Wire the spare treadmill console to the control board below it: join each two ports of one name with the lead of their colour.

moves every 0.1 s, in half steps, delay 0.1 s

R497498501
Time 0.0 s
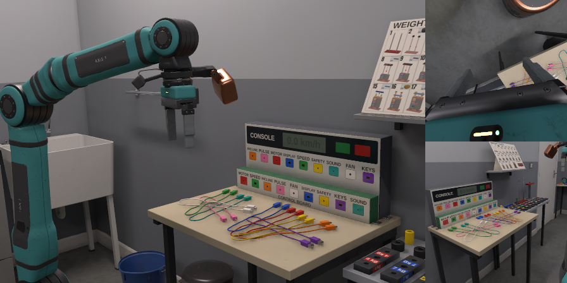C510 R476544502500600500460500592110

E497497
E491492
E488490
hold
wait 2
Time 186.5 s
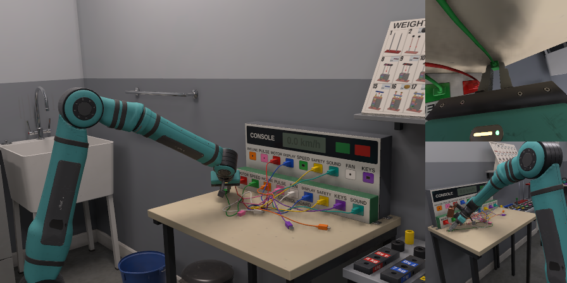C510 R503629692499567574400500498015

R498452498
R498464498
hold
hold
hold
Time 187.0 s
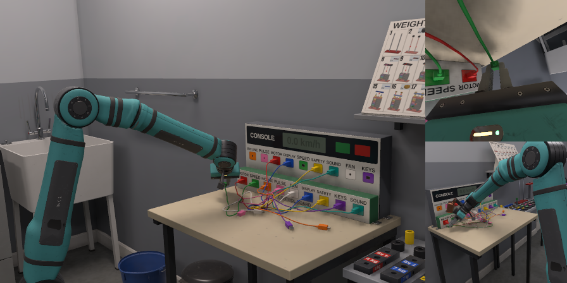C510 R503621692499567574400500498015

R504490492
R510480484
R523462468500504500500
R535446455500510500500
R551430439500522500500
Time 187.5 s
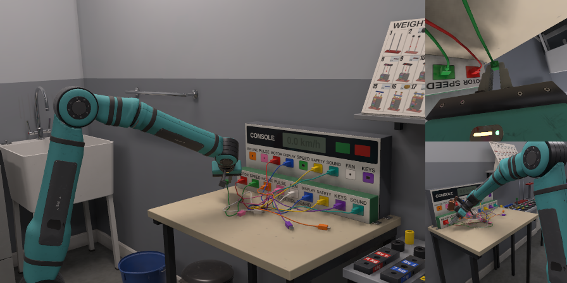C510 R505618689499567574400500499015

R564420426500534498500
R573416417500544498500
R581418411500548498500
R587426406500550500500
R593438403500550500500
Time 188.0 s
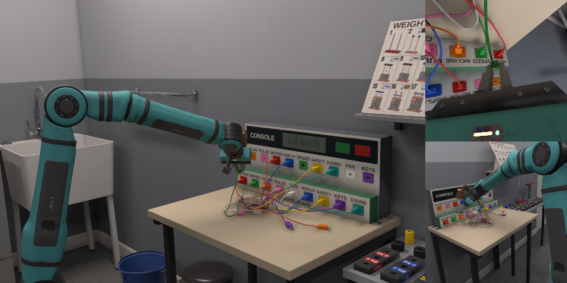C510 R520602673519567572403500525015

R600452401499552498500
R604468402499552498500
R610486404499552498500
R616498412499550498500
R623506435499546498500
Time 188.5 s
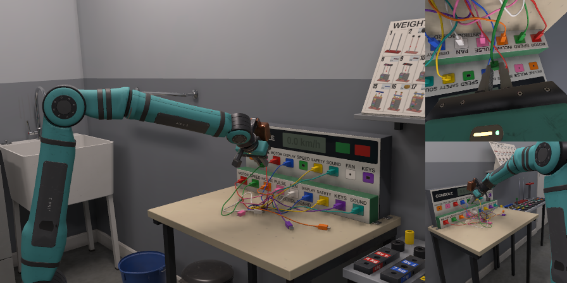C510 R541594652543567560419499558015

R624510464499542498500
R609512500499530499500
R589510524500520497500
R562506533
R543504530
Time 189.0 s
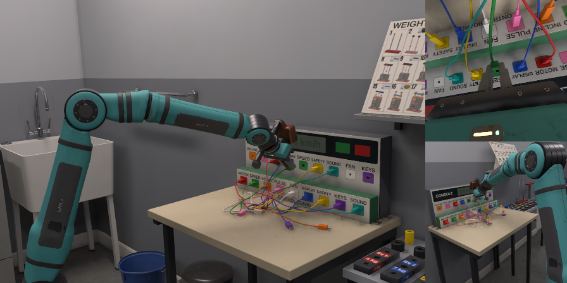C510 R565597648556567548435500576015

R526502522
R514498514
R506498508
hold
hold
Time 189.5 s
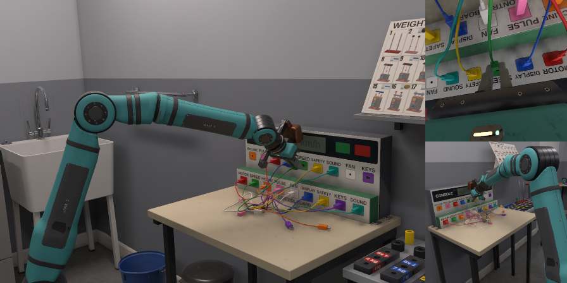C510 R570597652557567548436500577015

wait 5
R496496502
hold
hold
hold
hold
R505498504
R511498509500502500500
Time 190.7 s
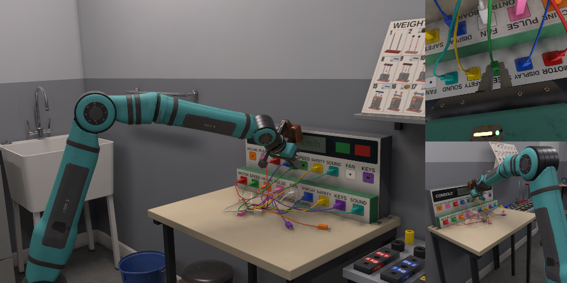C510 R569597652557567548436500577015

R515500513
R515498513
R515496513
R515498513
R518500515501500498500
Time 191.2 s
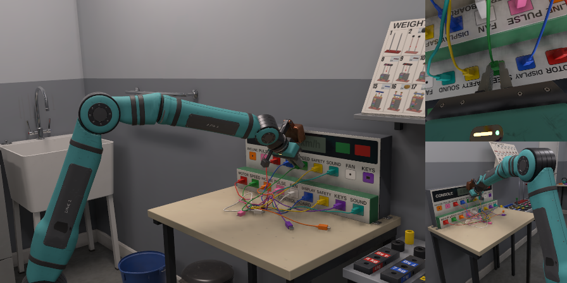C510 R572597655557567547436500577015

R520502517504500495500
R517502514
hold
R505500504501500498500
R498498499500500500500
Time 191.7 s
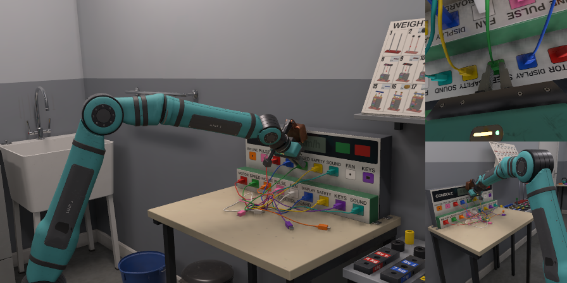C510 R574597656557567548436500577015

R497498497
hold
hold
R496498499498500499512
hold
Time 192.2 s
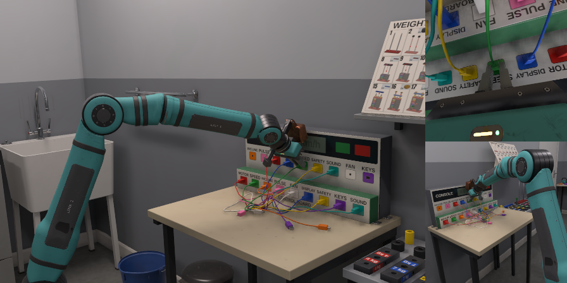C510 R574597656557567548436500577015

hold
R498496499500500500500
R498496499
R494490495
R483480489
